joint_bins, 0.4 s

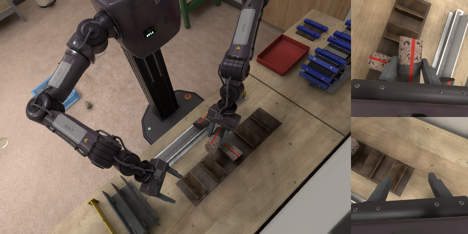R joints 55 71 -56 93 -57 -1 -107, 589 -348 149, 49 30 -82, 52 -85 0, 75. L joints 91 12 -106 78 -46 10 -95, 543 -103 117, 9 -48 -88, -97 -25 4, 47. Torso joints 718. Base. Camera 861 -377 982, -49 22 -84, 64 75 -18

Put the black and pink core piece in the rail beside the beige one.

128 128 128 128 128 128 128 174 130 94 118 83 126 174 87 79 128 128 128 128
